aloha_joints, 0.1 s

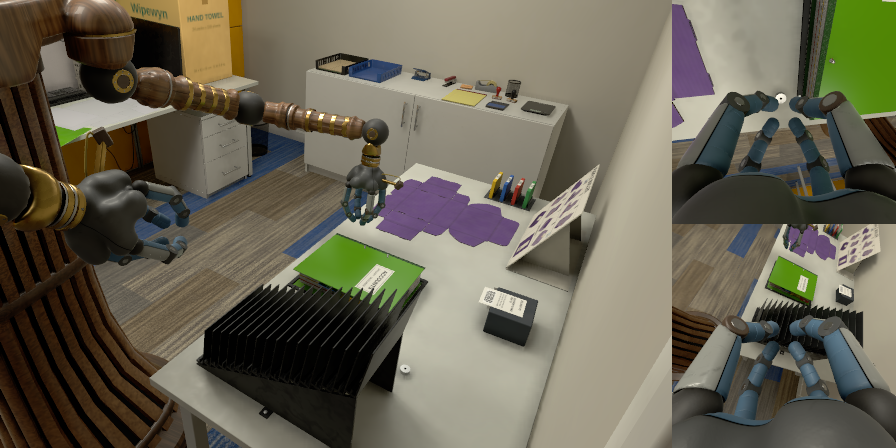R joints 80 105 -87 131 -40 39 -115, 533 -142 470, 14 78 -61, 86 -40 -31, 28, tips 0 -23 178, 24 1 179, 0 24 179, -23 0 179. L joints 74 68 -83 75 76 -92 123, 642 626 108, -3 -17 -99, 55 -82 12, 29, tips 0 24 179, 25 0 179, 0 -24 179, -24 0 178. Torso joints 350. Base. Camera 988 -654 896, -27 81 -53, 93 35 6
[1.295, 1.184, -1.457, 1.309, 1.335, -1.598, 2.150, 0.15, 0.000, 0.024, 0.179, 0.025, 0.000, 0.179, 0.000, -0.024, 0.179, -0.024, 0.000, 0.178, 1.388, 1.835, -1.513, 2.289, -0.699, 0.687, -2.008, 0.14, 0.000, -0.023, 0.178, 0.024, 0.001, 0.179, 0.000, 0.024, 0.179, -0.023, 0.000, 0.179, 0.350, 0.000, 0.000, 0.000]

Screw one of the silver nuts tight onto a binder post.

[1.321, 1.188, -1.478, 1.308, 1.347, -1.594, 2.129, 0.15, 0.000, 0.025, 0.178, 0.024, 0.000, 0.179, 0.000, -0.024, 0.178, -0.024, 0.000, 0.179, 1.388, 1.835, -1.512, 2.287, -0.698, 0.689, -2.007, 0.14, 0.000, -0.023, 0.178, 0.024, 0.001, 0.179, 0.000, 0.025, 0.180, -0.024, 0.000, 0.179, 0.349, 0.000, 0.000, 0.000]
